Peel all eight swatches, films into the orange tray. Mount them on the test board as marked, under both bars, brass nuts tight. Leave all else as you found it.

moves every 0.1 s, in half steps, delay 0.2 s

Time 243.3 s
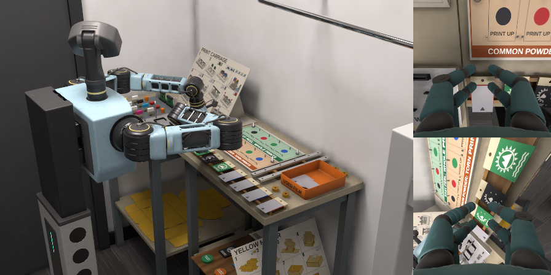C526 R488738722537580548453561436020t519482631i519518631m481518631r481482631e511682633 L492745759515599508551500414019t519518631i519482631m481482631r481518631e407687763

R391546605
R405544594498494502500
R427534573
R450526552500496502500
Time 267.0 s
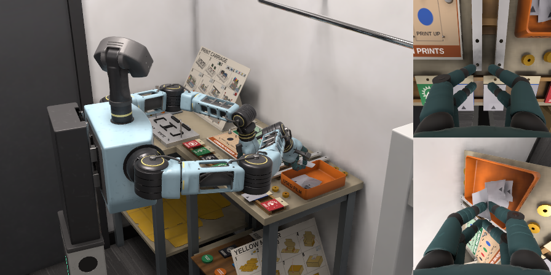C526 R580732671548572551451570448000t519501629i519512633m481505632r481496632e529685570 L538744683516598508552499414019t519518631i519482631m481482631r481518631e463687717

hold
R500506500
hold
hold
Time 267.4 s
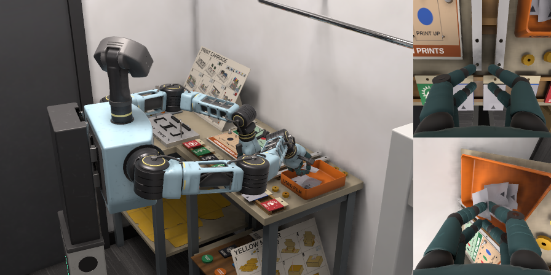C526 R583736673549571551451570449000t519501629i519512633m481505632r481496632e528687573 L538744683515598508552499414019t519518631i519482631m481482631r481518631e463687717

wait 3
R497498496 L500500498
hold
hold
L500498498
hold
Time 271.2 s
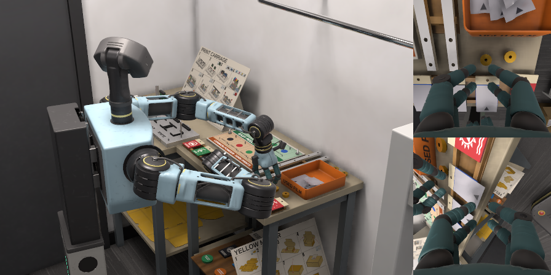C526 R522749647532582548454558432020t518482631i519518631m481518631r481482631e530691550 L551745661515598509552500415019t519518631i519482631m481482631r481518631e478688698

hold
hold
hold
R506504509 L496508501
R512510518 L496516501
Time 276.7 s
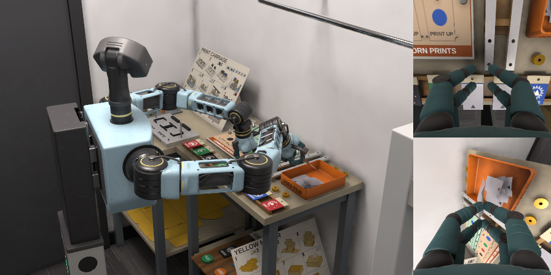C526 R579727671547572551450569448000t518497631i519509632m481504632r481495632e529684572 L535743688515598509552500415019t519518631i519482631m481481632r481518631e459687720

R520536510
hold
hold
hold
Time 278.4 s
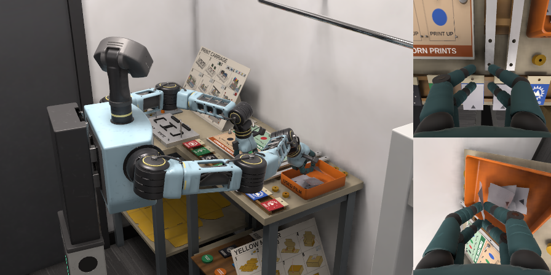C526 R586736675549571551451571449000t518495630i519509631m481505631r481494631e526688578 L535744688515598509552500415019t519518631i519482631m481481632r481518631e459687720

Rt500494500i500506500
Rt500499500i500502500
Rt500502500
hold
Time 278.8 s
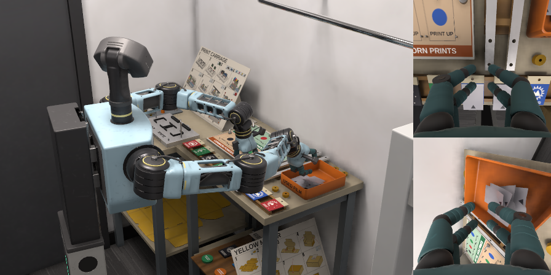C526 R586736675549571551451570449022t518480631i519519631m481517631r481483631e526688578 L535744688515598509552500415019t519518631i519482631m481481632r481518631e459687720

R495494495
R479486486500498500500e508488478
R456476475498496502500e516478460
R420470460496494503500e519476433
R391470449495492505500e518476421
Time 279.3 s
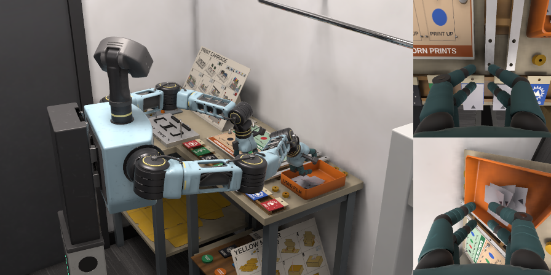C526 R585735674549571551451571449020t518482631i519518631m481518631r481482631e528687574 L535744689515598509552500415019t519518631i519482631m481481632r481518631e459687720

R368478446493492506500
R356494447491490508500
R351506452491490508500
R348518456491490508500
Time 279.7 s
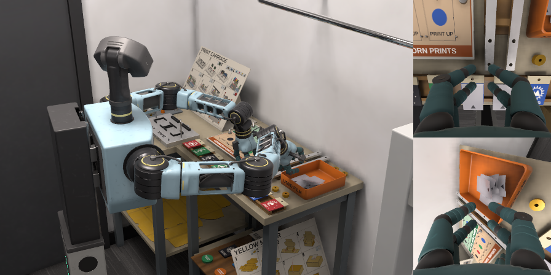C526 R568731666545573551452568445020t518482631i519518631m481518631r481482631e531683561 L535744688515598509552500415019t519518631i519482631m481481632r481518631e459687720

R347528463491490508500
R347536473491490508500 L499498496
R348546489491490508500 L507500484
R356554506491490508500 L518502468
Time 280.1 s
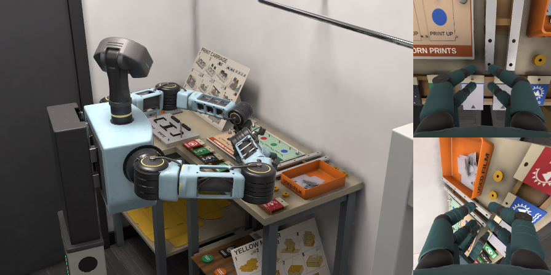C526 R543734659540577550453564440020t518482631i519518631m481518631r481482631e531684556 L535744688515598509552500415019t519518631i519482631m481481632r481518631e459687720

R374560521491490508500 L527506451
R396560530493492508500 L531506442
R422550529495494505500 L528506447
R448536523496496503500 L522504457
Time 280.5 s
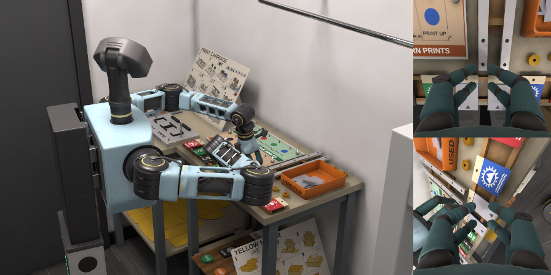C526 R521743660535580549454560434020t518482631i519518631m481518631r481482631e529690564 L538744683515599509552500415019t519518631i519482631m481481632r481518631e464687716

R468520515 L513502473
hold
L501498496
hold
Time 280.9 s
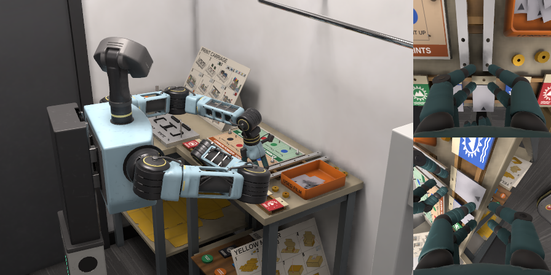C526 R512749664532582548454558432020t518482631i519518631m481518631r481482631e528692570 L542745677514599509552500415019t519518631i519482631m481481632r481518631e468688712

hold
R506506507 L498506498e500496498
R513510516 L498516498
R518512519 L498522498
R520508518 L498524498
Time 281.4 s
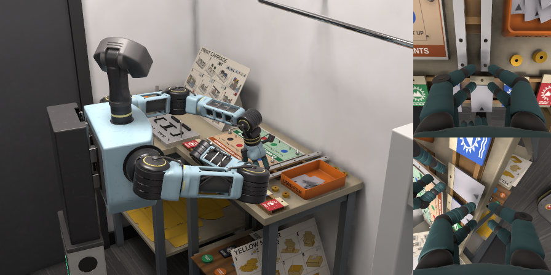C526 R512749664532582548454557432020t518482631i519518631m481518631r481482631e528692571 L542745677515598509552500415019t519518631i519482631m481481632r481518631e468687712

R519504514
R519500512 L498508498
R514500507 Lm500501500
hold
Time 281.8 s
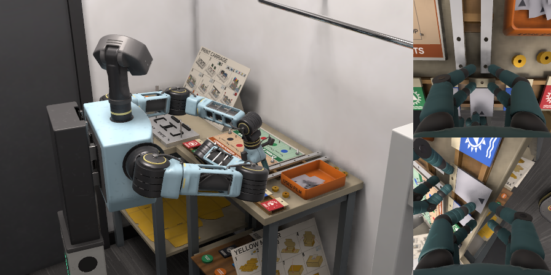C526 R516751667532582547454557432020t518482631i519518631m481518631r481482631e527692572 L542748677515598509552500415019t519518631i519482631m481481631r481518631e468688711

hold
hold
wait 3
R500500500
Lm500502500
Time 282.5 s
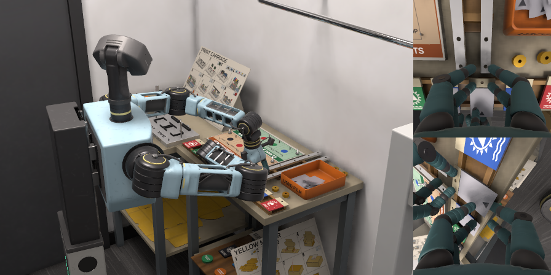C526 R517751668532582548454557432020t518482631i519518631m481518631r481482631e527692572 L542748677515599509552500415019t519518631i519482631m481481631r481518631e468688711

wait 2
R500498498t500505500i500496500m500496500r500506499
R499496496
R501496496t500505500m500496500r500506500
R501496496t500505500i500496500m500496500r500505500
R501496496t500505500i500496500m500496500r500504500
R501496494t500505500i500496500m500496500r500505500
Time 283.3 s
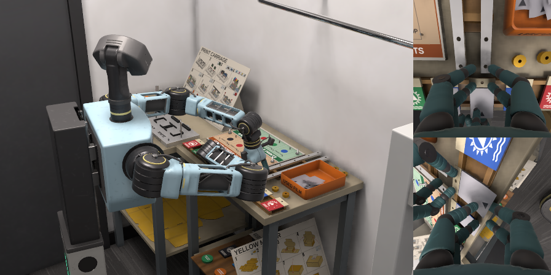C526 R517751668532582548454557432011t518487631i519515631m481514631r481488631e527692572 L542748677515599509552500415019t519518631i519482631m481481631r481518631e468688711

R501496494t500505500i500496500m500496500r500505500
R501496494t500505500i500496500m500496500r500505500
Rt500505500i500496500m500496500r500505500 Lm500503500
R499494496t500506500i500496500m500496500r500505500
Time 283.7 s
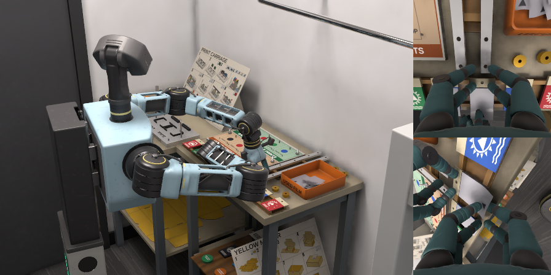C526 R518750667532582548454557432001t518494631i519510631m481509631r481493631e527692571 L542748677515599509552500415019t519518631i519482631m481481631r481518631e468688711

R504488497i500495500m500495500r500506500
R506482501t500503499i500493500m500494500
R509476502i500492499m500493499
R507472503t500505498i500495498m500495498r500505498
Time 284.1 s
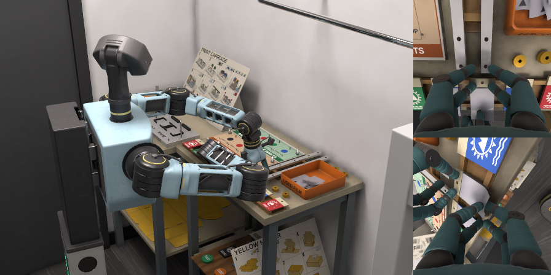C526 R518749667532582548454558432000t518495633i519511632m481508632r481495632e528691571 L542748677515599509552500415019t519518631i519482631m481482631r481518631e468688711

R507466503t500517492i500479489m500480489r500522488
R504460501t500527484i500465476m500466476r500536474
R502456498t500533476i500457464m500458464r500543461
R500454490 L498504498r500499500
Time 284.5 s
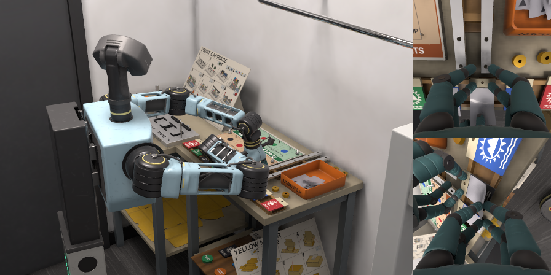C526 R519745668532582548454557432000t518495633i519509633m481507632r481496633e528689571 L542748677515599509552500415019t519518631i519482631m481482631r481518631e468688711

R499444474502502500500 L496488503
R505434454504506497500t502531478 L492470512
R533436434507508494500 L477466537m500501500
R569442428509510492500 L458472564m500499500
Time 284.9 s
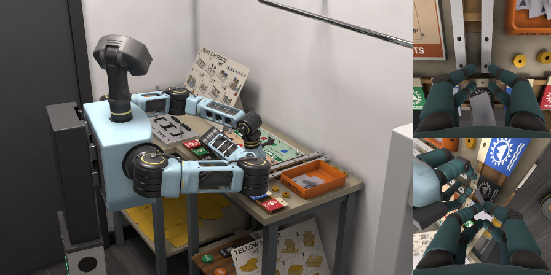C526 R519736666532582548454558432000t518497632i519510633m481506632r481497632e529684567 L541748677514599509552500415019t519518631i519482631m481483631r481518631e468688712

R609456446507512492500i500456464 L446486585m500498500
R637464473509512494500 L445494589
R652470495507512494500 L454498575
R657474510509512492500 L467500556
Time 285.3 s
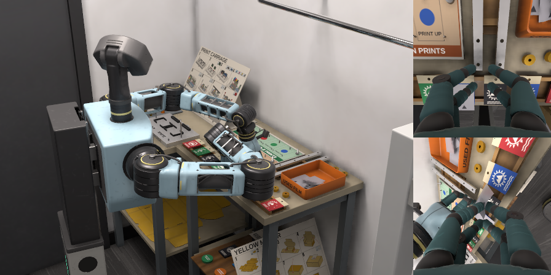C526 R532727656538578550453563438000t518498631i519510633m481506632r481497632e531681554 L535743687515598509552500415019t519518631i519482631m481483631r481518631e458686721

R655476527508512490500 L480500531
R650480542511512492500 L489500515
R636498555509512492500
R619520559509510492500
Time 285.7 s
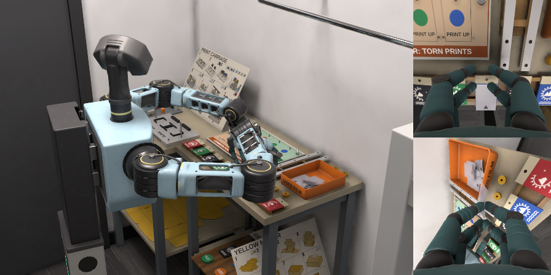C526 R557723659543575550451567444000t518498631i519510633m481506632r481497632e531680556 L530743696515598509552500415019t519518631i519482631m481482631r481518631e452686725

R595548552 L498498498
R572566540
R551566528
R534554517
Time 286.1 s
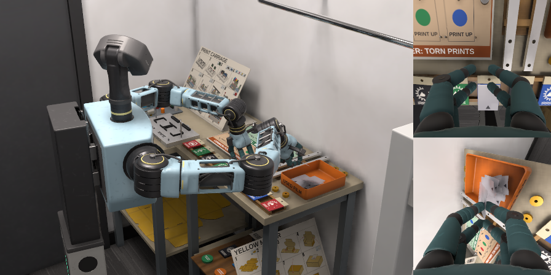C526 R575726668547572551450569448000t519498631i519510633m481506632r481497632e530683566 L530744697515598509552500415019t519518631i519482631m481482631r481518631e452686725

R518534508
hold
R500506500
hold
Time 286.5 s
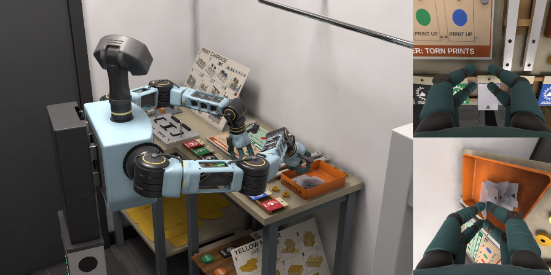C526 R583735673548571551451570449000t519498631i519510633m481506632r481497632e528688573 L530743697515598509552500415019t519518631i519482631m481482631r481518631e452685725

hold
hold
Rt500526481i500459468m500462469r500538467
Rt500510492i500475485m500479486r500520485
Rt500491499i500499496m500503497r500495497
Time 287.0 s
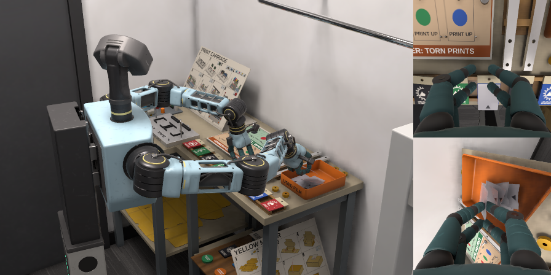C526 R583736673549571551451571449000t519498631i519510633m481506632r481497632e528688574 L530743697515598509552500415019t519518631i519482631m481482631r481518631e452686725

R497498496t500485501i500508499m500512500r500485499
Rt500484501i500510499m500511500r500487500
Rt500490501m500509501
Rt500497500i500504500
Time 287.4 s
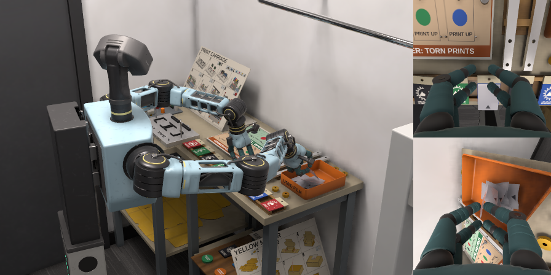C526 R583736673549571551451571449014t518484631i519514631m481514631r481486631e528688573 L530743697515598509552500415019t519518631i519482631m481482631r481518631e452686725

hold
R498498498t500501500
hold
R486490491
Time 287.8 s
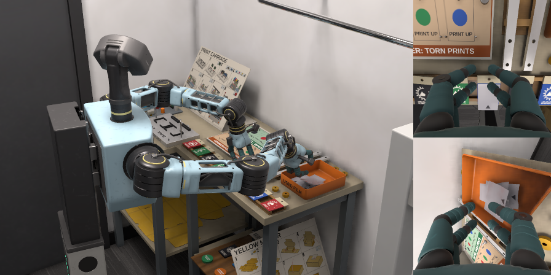C526 R583736673549571551451571449021t518481631i519518631m481518631r481482631e528688573 L530743697515598509552500415019t519518631i519482631m481482631r481518631e452686725

R465480479498498502500
R432472467496496503500e514476450
R396466461495494505500e513472436
R365474463493492506500
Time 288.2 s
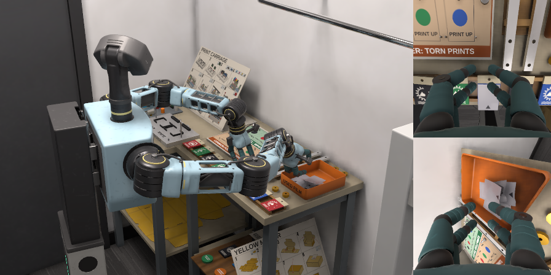C526 R578734670548571551451570448020t518482631i519518631m481518631r481482631e529686569 L530744697515598509552500415019t519518631i519482631m481482631r481518631e452686725

R345488473491490506500
R336506488491490506500
R332516499491490508500
R332526507491490508500
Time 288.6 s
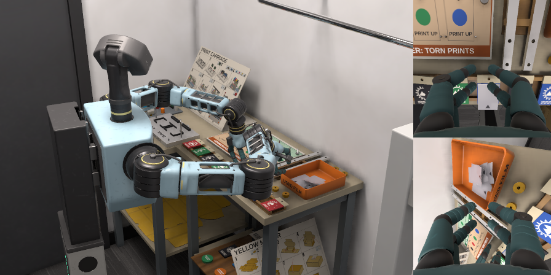C526 R558731666544574551452567444020t518482631i519518631m481518631r481482631e530683562 L530743697515598509552500415019t519518631i519482631m481482631r481518631e452685725

R333532515491490508500
R340540528493490508500 L501500494
R347550542493490508500 L505504487
R362556554493490508500 L508508482
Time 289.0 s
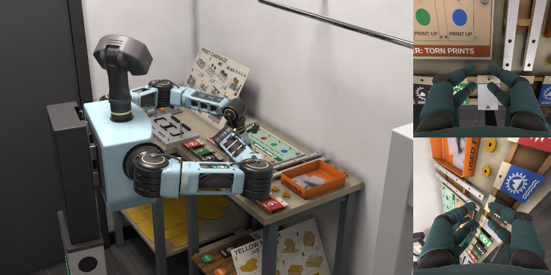C526 R528736667539578549453563438020t518482631i519518631m481518631r481482631e529686567 L530743697515598509552500415019t519518631i519482631m481482631r481518631e452685724

R382558560493490506500 L510508480
R407552554495492505500 L509506484
R432540545496494503500 L504502489
R457526529498496502500
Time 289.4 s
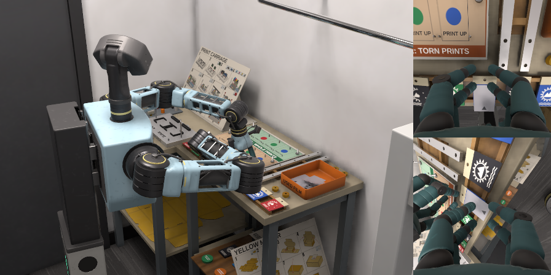C526 R508746677533581548454558433020t518482631i519518631m481518631r481482631e524692582 L531745694515598509552500415019t519518631i519482631m481482631r481518631e455686723

R477512515
hold
hold
hold
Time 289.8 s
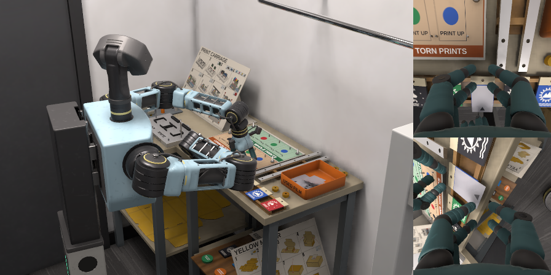C526 R502749681532582548454557432020t518482631i519518631m481518631r481482631e521694588 L532745694515598509552500415019t519518631i519482631m481482631r481518631e455686723

hold
R505506505 L500506498
R513510514 L500516498
R518512519 L499522496
R522508516 L497522496
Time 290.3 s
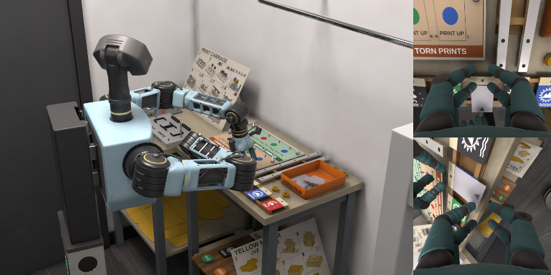C526 R502749681532582548454557432020t518482631i519518631m481518631r481482631e521694588 L532746693515598509552500415019t519518631i519482631m481482631r481518631e455686723

R521504514 L497516496
R519500510 Lr500501500
R513500505 L500508498
hold
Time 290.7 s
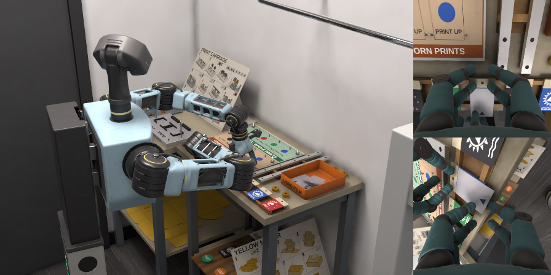C526 R506751684532582548454557432020t518482631i519518631m481518631r481482631e520694589 L532748693515598509552500415019t519518631i519482631m481482631r481517631e455688722

hold
Lr500501501
Lm500500501
hold
Rt500505500i500496501m500495500r500506500
R502498498 Lr500502501
R501496496t500505500i500496500m500495500r500506500
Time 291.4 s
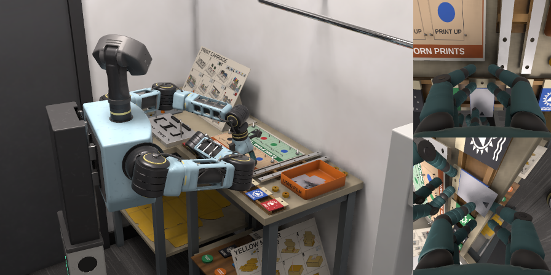C526 R507751685532582548454557432019t518483631i519518631m481517631r481483631e520694589 L532748693515599509552500415019t519518631i519482631m481482631r481517631e456688722

Rt500505500i500494500m500495500r500506500
R501496494t500505500i500494500m500495500r500506500
R501496494t500505500i500495500m500495500r500506500 Lr500502502
R501496494t500505500i500494500m500495500r500506500
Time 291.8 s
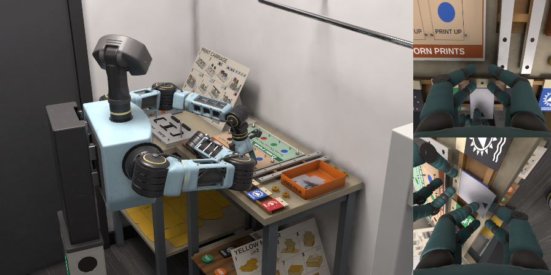C526 R507751685532582548454557432008t518489631i519513631m481512631r481490631e520694589 L532748693514599509552500415019t519518631i519482631m481482631r481517631e456688722

R499494494t500505500i500494500m500495500r500506500 Lm500500501
Rt500506500i500494500m500494500r500506500 Lr500503501
R499496496t500507499i500493499m500494499
R503492495t500503499i500492499m500492499
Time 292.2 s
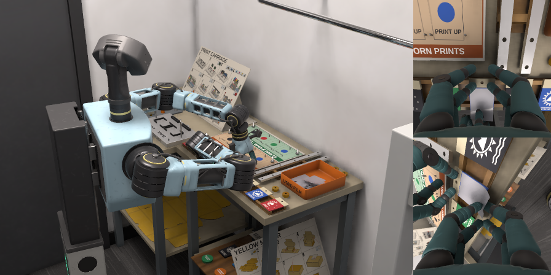C526 R507750684532582548454557432000t518493632i519508633m481508632r481495633e520694588 L532748693515599509552500415019t519518631i519482631m481482631r481517631e456688722

R506486499t500515493i500479490m500480490r500520489 Lr500503501
R508478500t500526485i500465476m500466477r500535475 Lr500503501
R511474504t500534476i500456461m500457462r500544460
R509468502m500458463r500543461 Lr500504501
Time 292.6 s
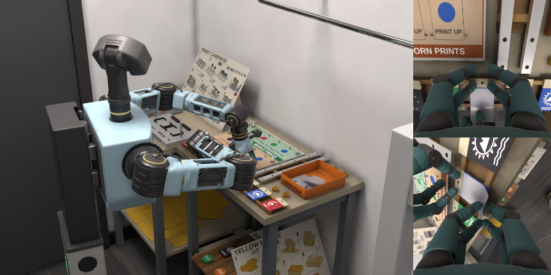C526 R508748684532582548454557432000t518493633i519507633m481506633r481496633e521693588 L532748693515599509552500415019t519518631i519482631m481482631r481517631e456688722

R506462501
R504458497 Lm500499501
R501454494
R498448480502502500500 L498498498
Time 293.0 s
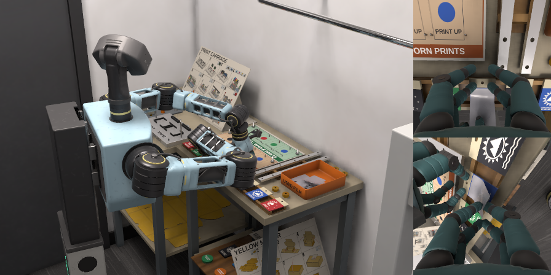C526 R509743684532582548454557432000t518493633i519506633m481505632r481496633e521691588 L532748693514599509552500415019t519518631i519482631m481482631r481518631e456688722

R500438459504504497500 L496480501
R515440434505506495500i500457463 L489464515
R541446403505508495500 L477452536m500499500r500501500
R574456395505508495500 L464452554m500500499r500498499
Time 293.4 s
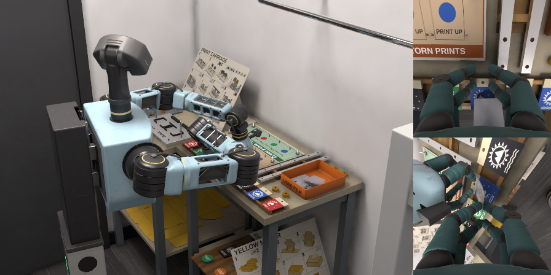C526 R510734679533581549454559434000t518494633i519507633m481505632r481496633e524686583 L531746694515599509552500415019t519518631i519482631m481482632r481521632e455687723

R605464404507510494500 L459458566
R630470436507510492500 L462468563
R648474473507510492500 L468478552
R656476502507510492500 L479486535r500499500
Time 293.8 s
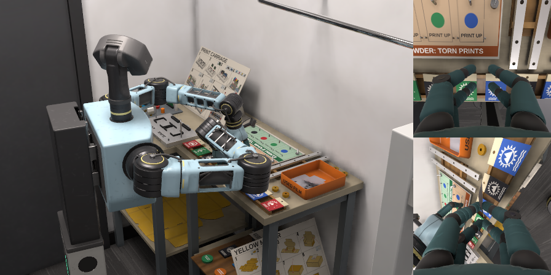C526 R525727665538578550452563439000t518494633i519507633m481505632r481496633e530683565 L525739704515598509552500415019t519518631i519482631m481482631r481519631e446684728

R659476518507510494500 L487492517
R658478522507510492500
R658480524509510492500
R652494523509510492500
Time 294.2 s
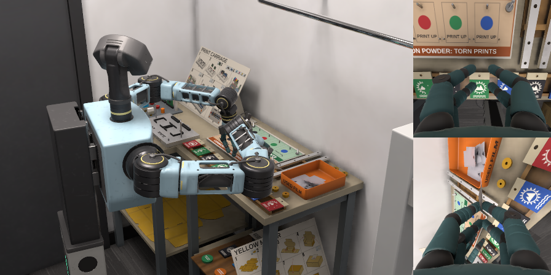C526 R548724666542575550451566443000t518494633i519507633m481505632r481496633e530682562 L523737708515598509552500415019t519518631i519482631m481482631r481518631e442683729

R640514524509510494500
R619540524
R597560523503504495500
R573566517
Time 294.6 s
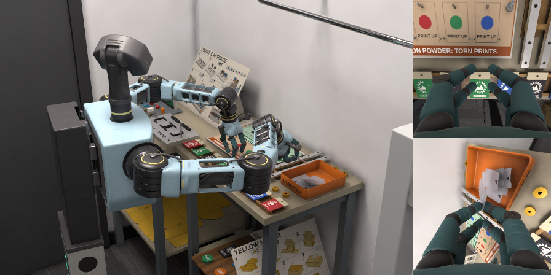C526 R575725672547572551450569448000t518494632i519507633m481505632r481496633e529683569 L523737708515598509552500415019t519518631i519482631m481482631r481518631e442683729

R552558512
R530542506
R513524503
Rt501532478
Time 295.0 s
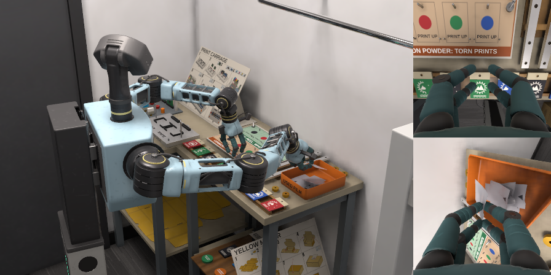C526 R586734675548571551450570449000t518494632i519507633m481505632r481496633e526688577 L523737708515598509552500415019t519518631i519482631m481482631r481518631e442683729

R500502498
hold
hold
hold
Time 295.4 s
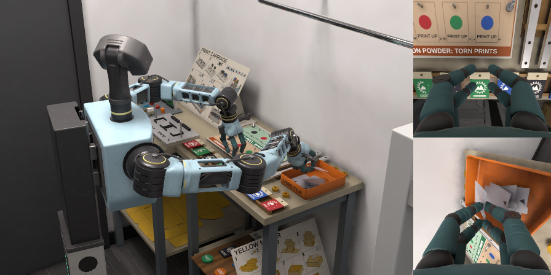C526 R587736675549571551451570449000t518494632i519507633m481505632r481496633e526689578 L523737708515598509552500415019t519518631i519482631m481482631r481518631e442683729

hold
hold
R497498496
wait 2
R497498496t501531478m500459464r500542462 L500500498498480500500t500506500i500494500m500494500r500506500
Rt501521486i500467476m500470477r500531476 L500500498496458499500t500518500i500482500m500482500r500518500
R497496496t501500496i500493493m500495493r500505493 L502502500494438499500t500529500i500471500m500472500r500529500
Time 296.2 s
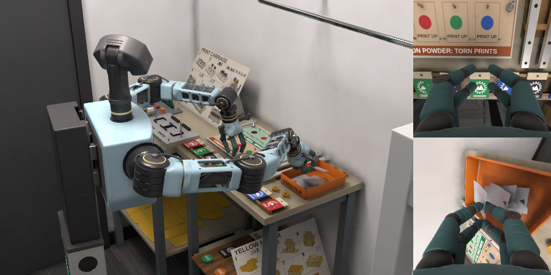C526 R587736675549571551451571449000t518494632i519507633m481505632r481496633e526689578 L523737708515598509554500416022t519519631i519481631m481481631r481519631e442683729

R492494493t501485499i500514498m500515499r500484498 L502504500494426499500t500528500i500472500m500472500r500528500
R476484483499502504500t501482500i500518499m500517500r500481499 L502504500492420500500
R452472467495506507500t500483501i500519501e516476460 L502504498492418500500
R426456440492510512500t500493501i500509501r500491501 L502504498492418500500e519498492
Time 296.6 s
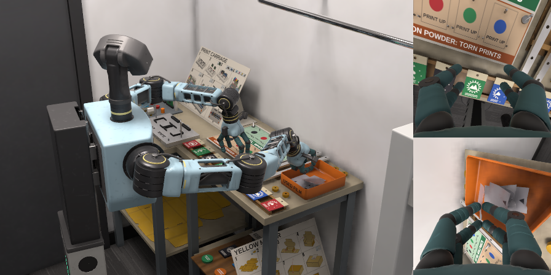C526 R586735675549571551451570449008t519487630i519511630m481511630r481490630e526689578 L523738709512599510578497438077t519548632i519454632m481455632r481546632e444684729

R406444413489514517500t500499500i500502500 L502504500494416499500
R400440386486516521500 L502504500494418499500i500499500
R405444369485516524500t500501500 L502504498494418499500
R414454355485516524500t500501500 L502504500492418500500
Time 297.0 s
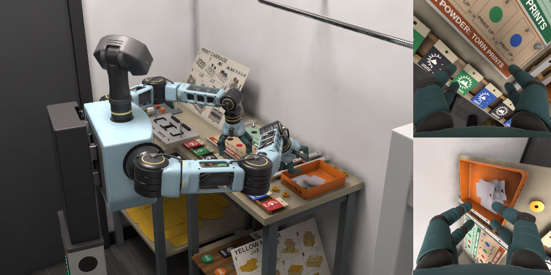C526 R572727662547577544442564450031t519476631i519524631m481523631r481477631e530682563 L524739709507599510599495486087t519552631i519449631m481448631r481552631e447684727

R421464347485516524500 L502504500492416500500
R430474341485516524500 L502506500492416500500
R435484336483516524500 L502504500494418499500
R439492335483518524500 L502506502494418499500
